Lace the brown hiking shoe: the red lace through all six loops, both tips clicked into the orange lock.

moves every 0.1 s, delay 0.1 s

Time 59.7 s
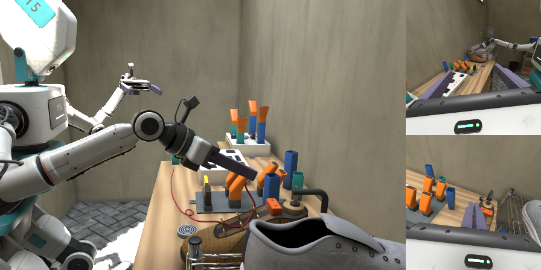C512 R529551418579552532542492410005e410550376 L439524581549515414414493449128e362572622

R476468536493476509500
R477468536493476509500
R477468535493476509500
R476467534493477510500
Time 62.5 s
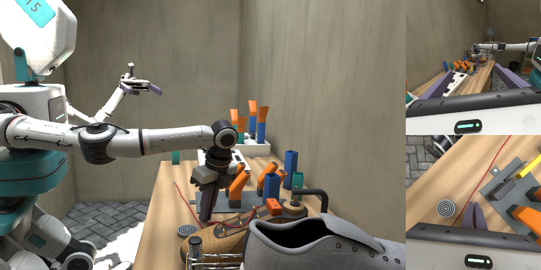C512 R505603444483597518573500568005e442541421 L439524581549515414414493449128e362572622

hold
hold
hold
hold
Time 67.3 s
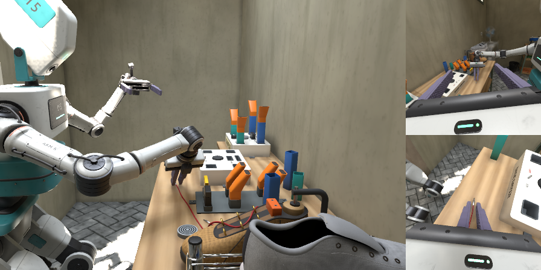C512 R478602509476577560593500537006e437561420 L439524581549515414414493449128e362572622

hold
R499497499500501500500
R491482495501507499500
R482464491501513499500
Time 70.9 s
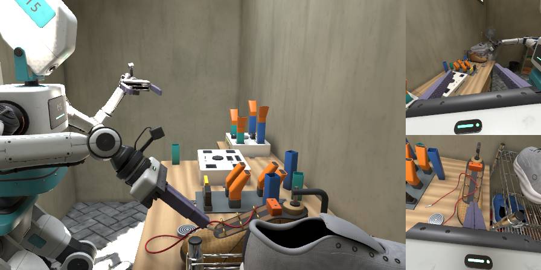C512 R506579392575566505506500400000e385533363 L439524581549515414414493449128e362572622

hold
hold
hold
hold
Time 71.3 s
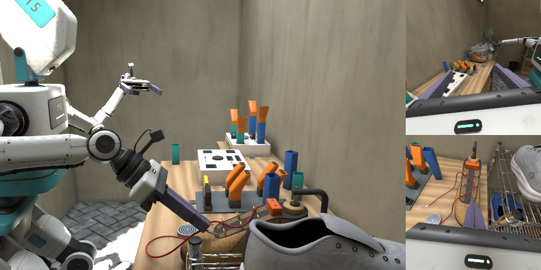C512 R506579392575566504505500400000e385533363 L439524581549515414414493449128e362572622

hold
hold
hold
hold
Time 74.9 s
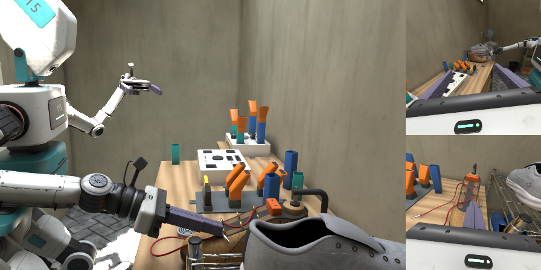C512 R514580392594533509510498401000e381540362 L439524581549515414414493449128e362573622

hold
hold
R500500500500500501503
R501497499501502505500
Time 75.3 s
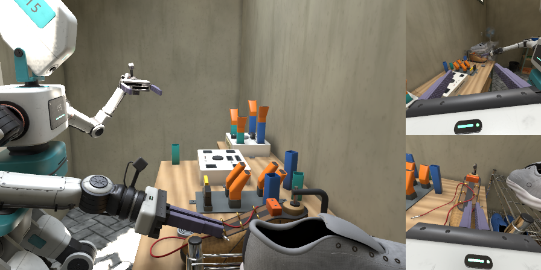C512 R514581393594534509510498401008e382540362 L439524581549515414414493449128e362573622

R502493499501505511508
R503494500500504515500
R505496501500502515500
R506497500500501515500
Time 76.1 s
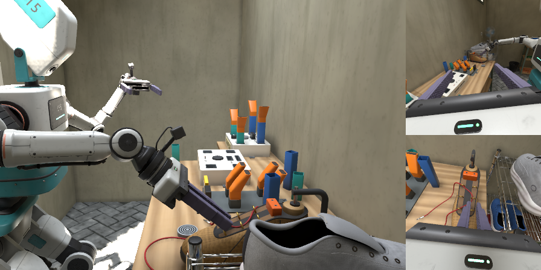C512 R518578392574567504505500400016e397529367 L439524581549515414414493449128e362573622

R505504500500500509500
R503503500500500507500
hold
hold
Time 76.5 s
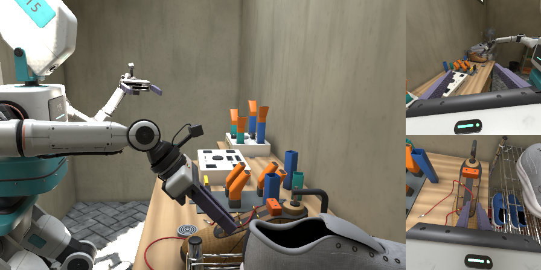C512 R519579393567575504506500400019e402526370 L439524581549515414414493449128e362573622

R498499499
R485492495500503499500
R470487491500506499507
R463492487500507500500
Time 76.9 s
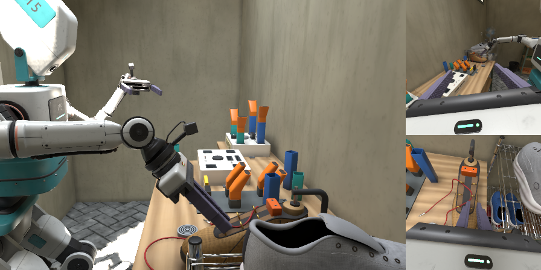C512 R513576390568574501501500400019e395529367 L439524581549515414414493449128e362573622

R463503486500508502500
R472515485500507502500
R482524485500505502500
R488530486500504501500
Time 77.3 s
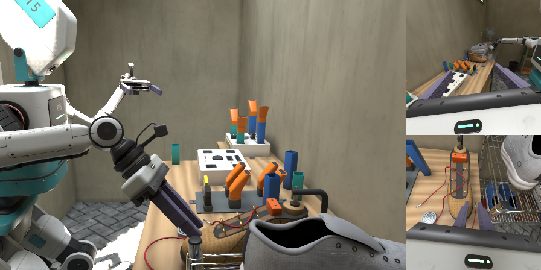C512 R500581383566575494491500400026e385535363 L439524581549515414414493449128e362573622

R491529487500503501500
R495518492
R498507497500501500500
hold
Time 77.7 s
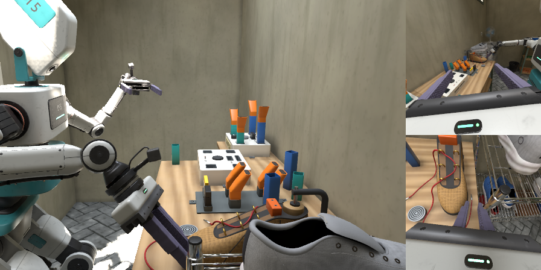C512 R498590380565575492488500401026e382537362 L439524581549515414414493449128e362573622

hold
hold
R508508500500498500492
R515517500500496500486
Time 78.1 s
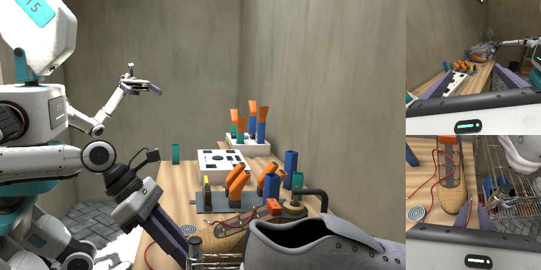C512 R499591380565575493489500401026e383537363 L439524581549515414414493449128e362573622

R517521499500495500500
R516520500500495500485
R517521502
R515515500
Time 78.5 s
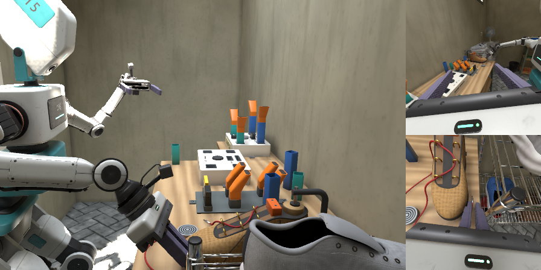C512 R507600380565576497495500400011e391534365 L439524581549515414414493449128e362573622

R508507499
R504505500
hold
hold
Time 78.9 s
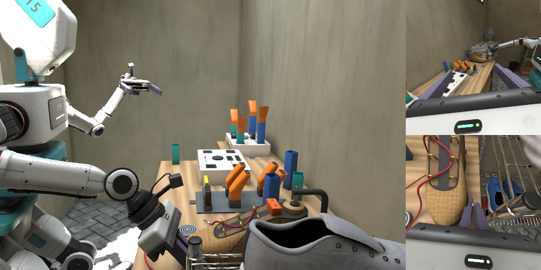C512 R509602380566575497495500400011e393533366 L439524581549515414414493449128e362573622

R500501500500500500489
hold
hold
hold
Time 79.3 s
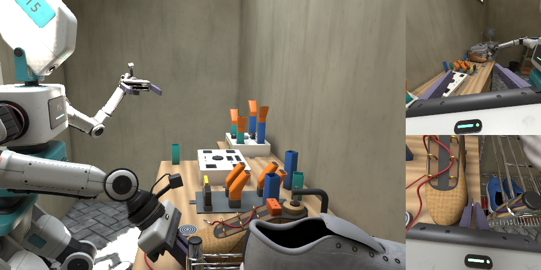C512 R509602380566575497495500400011e393533366 L439524581549515414414493449128e362573622

hold
hold
R498498500
R484486502
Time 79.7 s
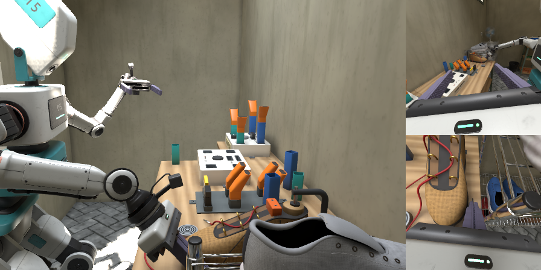C512 R508602380565576497495500400001e393533365 L439524581549515414414493449128e362573622

R470471504500500499500
R467462509500500496500
R472462516499500493500
R480466525499501491500
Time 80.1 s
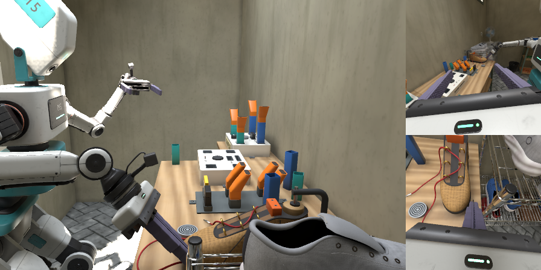C512 R495587383570571496495500400001e377539362 L439524581549515414414493449128e362573622

R489471532500501490500
R499479540500501491500
R506487544499502492500
R511493533500502493500
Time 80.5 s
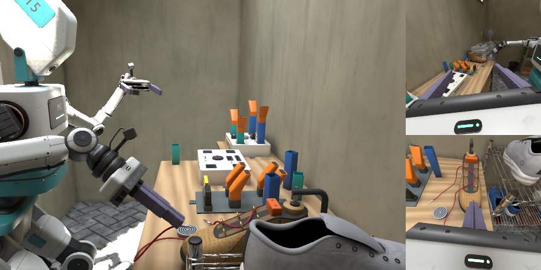C512 R494577402580560493492500400001e378539362 L439524581549515414414493449128e362573622

R513497516502501494500
R515502496503501496500
R517505481503501497500
R518505475503501497500
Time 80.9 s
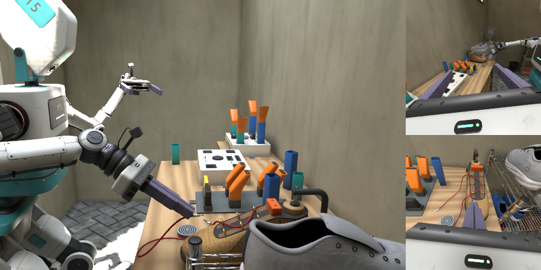C512 R501578399583555494490505401001e382537362 L439524581549515414414493449128e362573622

R517505476503501498500
R510503485
R504501495500500499500
hold
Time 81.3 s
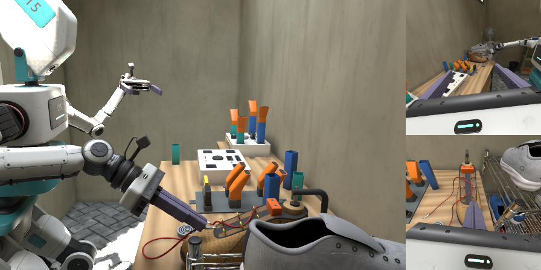C512 R505579394584554495490507401001e382537362 L439524581549515414414493449128e362573622

hold
hold
hold
hold
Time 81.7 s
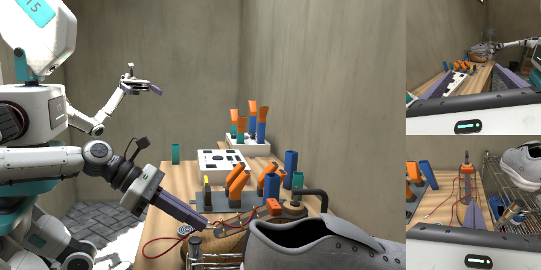C512 R505579394584554495490507401001e382537362 L439524581549515414414493449128e362573622

hold
R503504498
R507508496
R509506497
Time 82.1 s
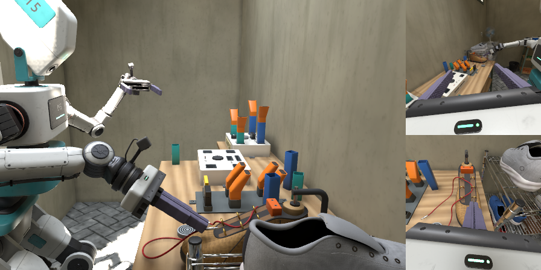C512 R507581393584554495490507401001e383537363 L439524581549515414414493449128e362573622

R508502498
R508500499500500499500
R509499500499500498500
R509499499498499495500
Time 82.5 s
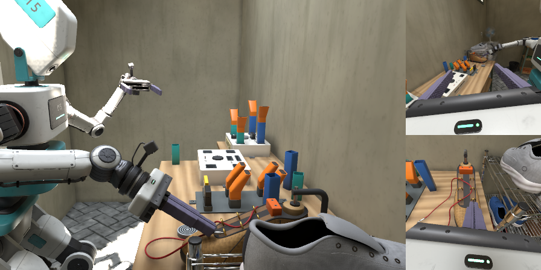C512 R510581393585552495490506401001e386535363 L439524581549515414414493449128e362573622

R508500499498498493500
R506500499498497493500
R505499500498497493500
R503500501
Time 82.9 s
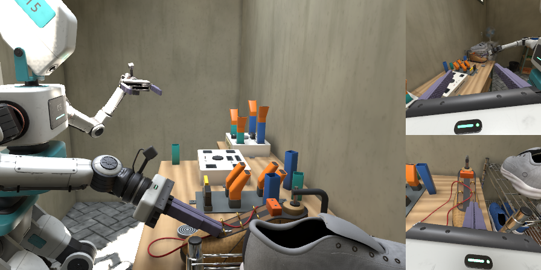C512 R513581392590543496494504400001e386536363 L439524581549515414414493449128e362573622

R502501501500499499500
hold
hold
hold
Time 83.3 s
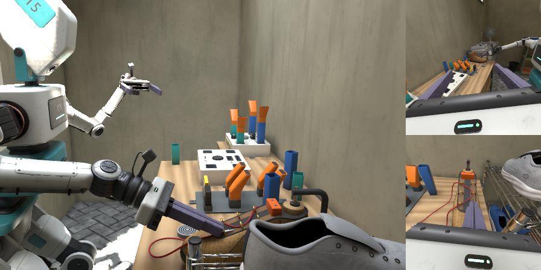C512 R514581393591542497495504400001e386536363 L439524581549515414414493449128e362573622

R500499500500500500510
R500499500500500500508
hold
hold
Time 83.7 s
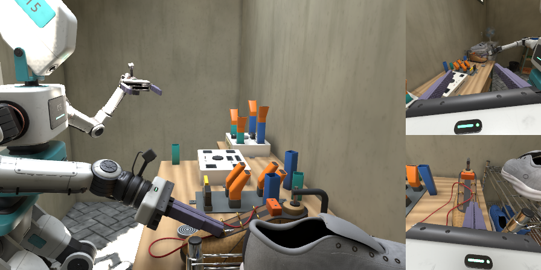C512 R514581393591542497495504400009e386536363 L439524581549515414414493449128e362573622

hold
hold
R501498499500499503505
R501494498499497508500
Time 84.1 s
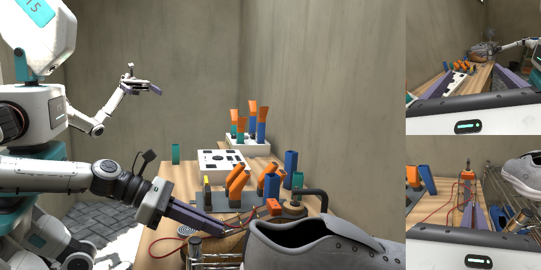C512 R514581392590544498495504400008e386536363 L439524581549515414414493449128e362573622

R503492499498495511508
R505493500498495511500
R506495500499495511505
R506496500499496511500
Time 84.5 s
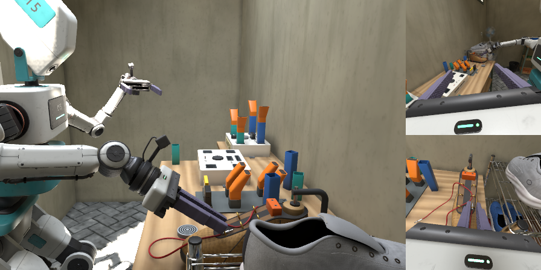C512 R516578392581558503502501400019e391533365 L439524581549515414414493449128e362573622

R506498500499497511500e518487507
R506502500499498510500e519485508
R505504500499500509500e519489508
R505505500499500509500
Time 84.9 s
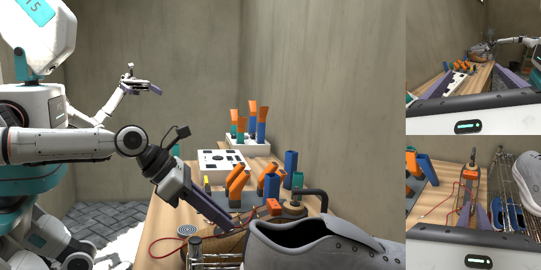C512 R519578392570571504505500400019e398528368 L439524581549515414414493449128e362573622

R504504500500500507500
R501502500500500504500
R500501500
hold
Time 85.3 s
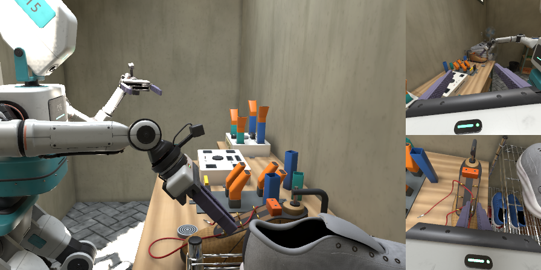C512 R520579392566575504506500400019e402526370 L439524581549515414414493449128e362573622

hold
hold
R501503500500500503495
R501506500500500506500
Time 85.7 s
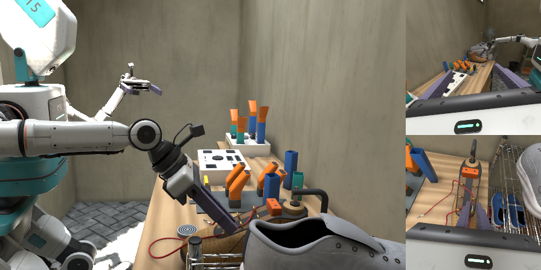C512 R520580392565576504506500400019e403526371 L439524581549515414414493449128e362573622

R501504501500500505500
R501502501
hold
hold
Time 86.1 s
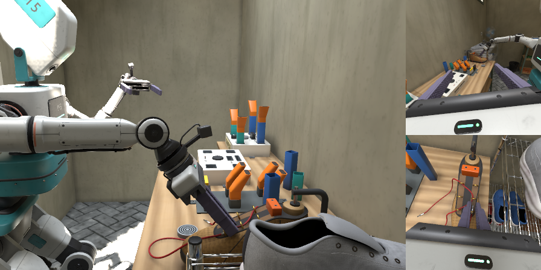C512 R520581393562579504506500400014e406525372 L439524581549515414414493449128e362573622

R500501500500500500486
hold
hold
hold
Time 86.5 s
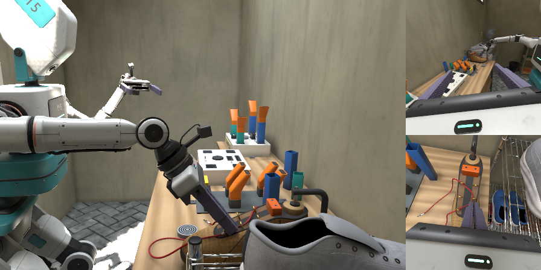C512 R520581393562579504506500400005e406525372 L439524581549515414414493449128e362573622

R501500500500500499500
R502498500500498493500
R503496500499496487500
R503495500499495485500
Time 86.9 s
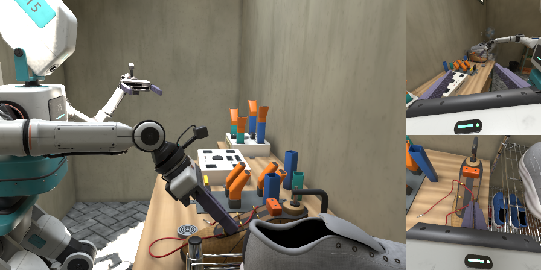C512 R521580393569572505509499400005e402527370 L439524581549515414414493449128e362573622

R504494501499494485500
R504493505497490489500
R505492509495487493500
R505493510495488497500
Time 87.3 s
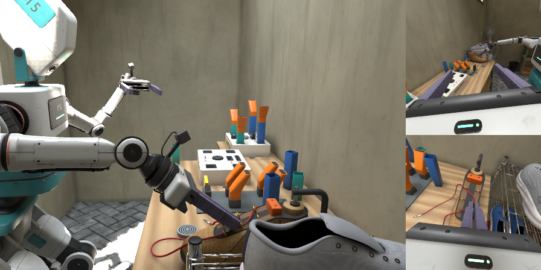C512 R523577395579559515524492403005e397531367 L439524581549515414414493449128e362573622

R505495508496490499500
R505496508497491500500
R505496509497490500500
R506497510495488500500
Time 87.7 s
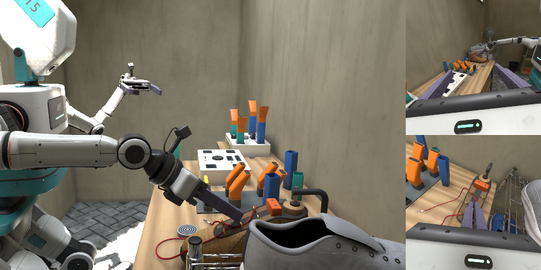C512 R524575399576560523539486409005e399530368 L439524581549515414414493449128e362573622

R505496509494487500500
R503498507496491500500
R502499503498496499510
R501500501499498500505
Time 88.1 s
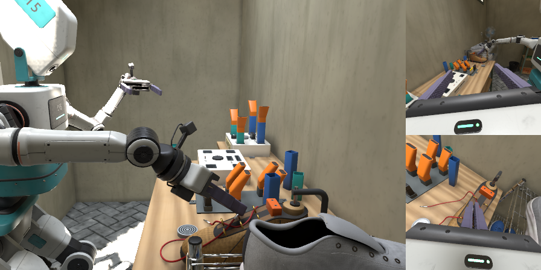C512 R526574402574561529549481415007e402529370 L439524581549515414414493449128e362573622

hold
hold
hold
hold
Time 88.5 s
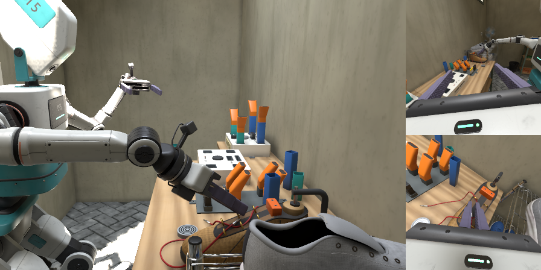C512 R526574402573561529549481415010e402529370 L439524581549515414414493449128e362573622

R499501499500500499505
R495502497501498497500
R490503494502496494512
R487505491505500492500
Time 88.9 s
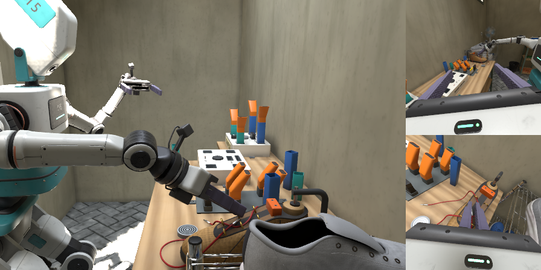C512 R524574400575557532551480416020e399531368 L439524581549515414414493449128e362573622

R486508489507504491500
R490507492505504495500
R496502497
R500500500501500500500
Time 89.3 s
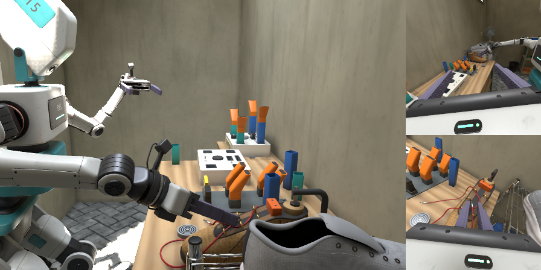C512 R520577397581549533546483413022e391534365 L439524581549515414414493449128e362573622

R500500500
hold
hold
R500501500497497502495
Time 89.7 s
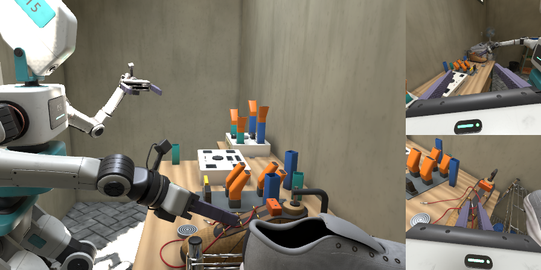C512 R520577397581549533546483413022e391534365 L439524581549515414414493449128e362573622

R499502500495494503491
R499502500494493504500
R499503499495494504489
R502504499497496503500
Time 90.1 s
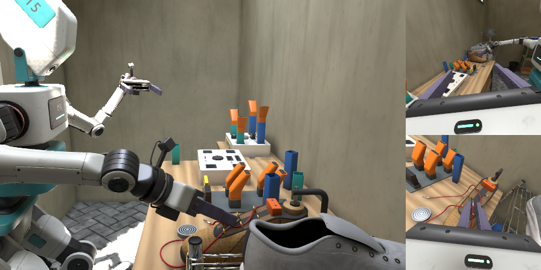C512 R519578397574556537555479419011e394533366 L439524581549515414414493449128e362573622

R503507499
R502506500
hold
hold
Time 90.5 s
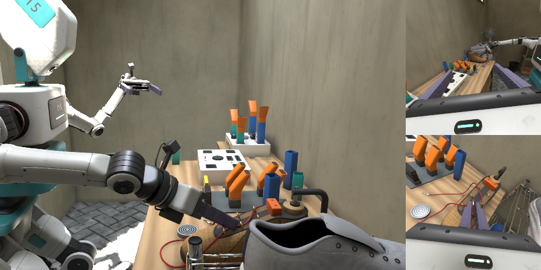C512 R520580397574557537556479420011e396533367 L439524581549515414414493449128e362573622

R500500500500500500489
hold
hold
hold
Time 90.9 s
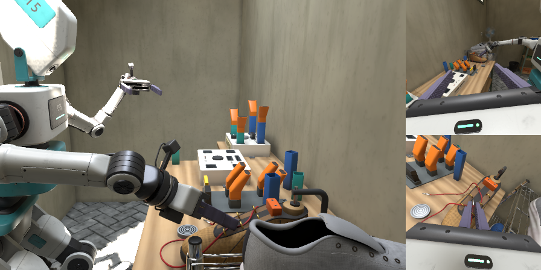C512 R520580397574557537556479420002e396533367 L439524581549515414414493449128e362573622

hold
hold
R500500500500501500500
R497496500501506502500
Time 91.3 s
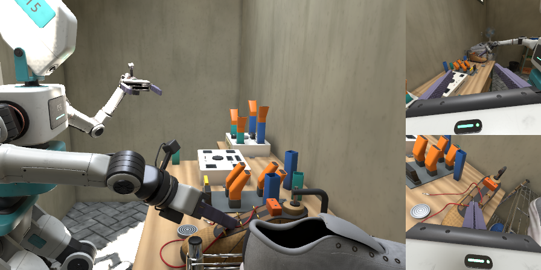C512 R520580397574557535555479419002e396533366 L439524581549515414414493449128e362573622

R494491500502511503500
R493489504503514504500
R493491507504515506500
R495493508505515506500
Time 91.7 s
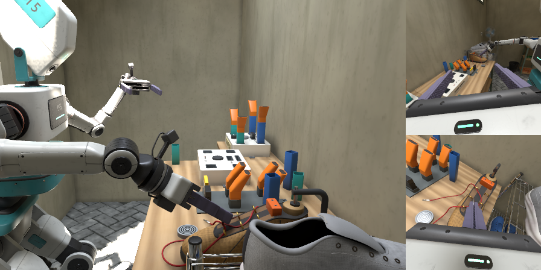C512 R517576398576561524540485410002e393533365 L439524581549515414414493449128e362573622

R496496508505515505500
R495498507505516504500
R495499507506516504500e505494503
R496501507506515505500e509491504
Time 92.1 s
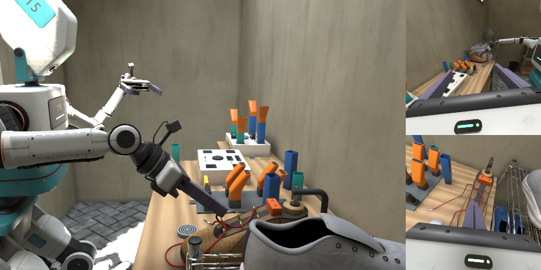C512 R515574402575565509515496401002e394531366 L439524581549515414414493449128e362573622

R497502505505513506500
R498502503503508504500
hold
R500501501
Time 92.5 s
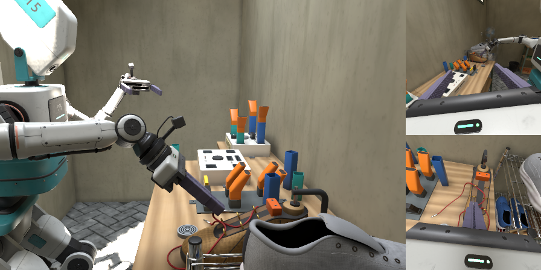C512 R514575403573568504506500400002e397529367 L439524581549515414414493449128e362573622

hold
hold
hold
R505505499500501505500
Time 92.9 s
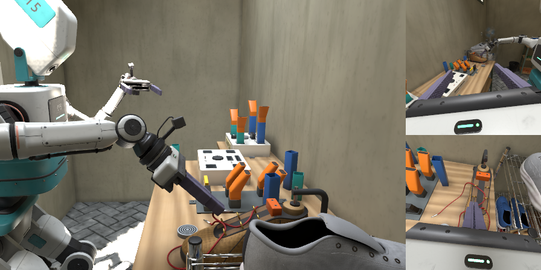C512 R514575403573568504506500400002e397529367 L439524581549515414414493449128e362573622

R509509499500501508500
R511507501500500503500
R509503500500500495500
R507501500500500491500
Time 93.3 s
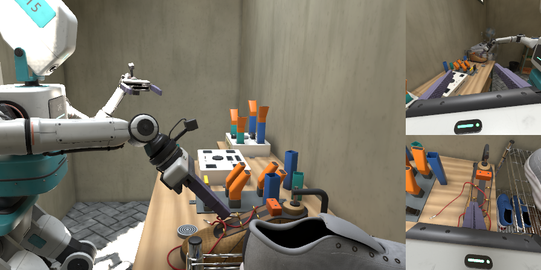C512 R518578403571571504505500400002e402527370 L439524581549515414414493449128e362573622

R505501500500500490500
R504501500500500489500
R504501500500500489500
R505500500500500487500
